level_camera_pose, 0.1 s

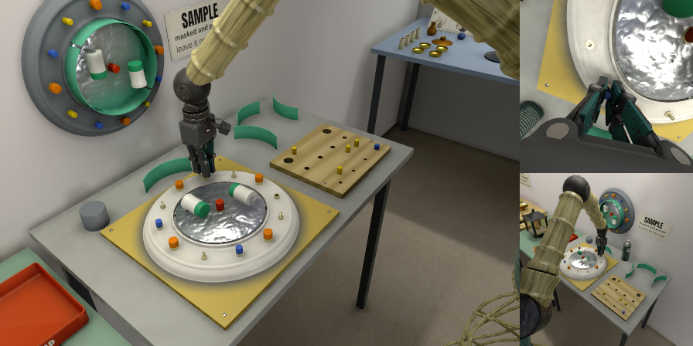R -166 630 892, 1 100 -1, -51 0 -86, 9. Base. Camera 691, -2 59 81, 100 3 0
R458657473501600499449500414009 B500500500

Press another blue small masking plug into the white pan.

R458660473501600499449500414000
